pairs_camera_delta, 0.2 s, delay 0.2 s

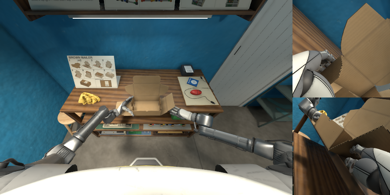R 237 164 816, -34 36 87, -75 -67 -1, 39, tips 31 105 101, 29 154 105, 5 165 110, -19 156 105. L -92 68 812, 100 5 6, 0 79 -62, 104, tips 6 34 119, 25 -134 119, 7 -133 123, -11 -132 120. Base. Head 0 52. Camera 1546, 0 -61 -79

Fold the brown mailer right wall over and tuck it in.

R: position x=-4 y=-61 z=-8 rotation rx=-4.6 ry=-3.7 rz=-18.9 grip=+1 thumb thumb_x=+0 thumb_y=+0 thumb_z=+0 index index_x=+0 index_y=+2 index_z=-1 middle middle_x=+0 middle_y=+0 middle_z=+0 ring ring_x=+0 ring_y=+0 ring_z=+0 | L: position x=+2 y=+2 z=+1 rotation rx=+0.6 ry=+2.1 rz=-1.4 thumb thumb_x=+0 thumb_y=-7 thumb_z=+5 index index_x=+0 index_y=+1 index_z=+1 middle middle_x=-1 middle_y=+2 middle_z=+1 ring ring_x=+0 ring_y=+4 ring_z=+2 | base forward=+0 left=+0 turn_left=+0.0
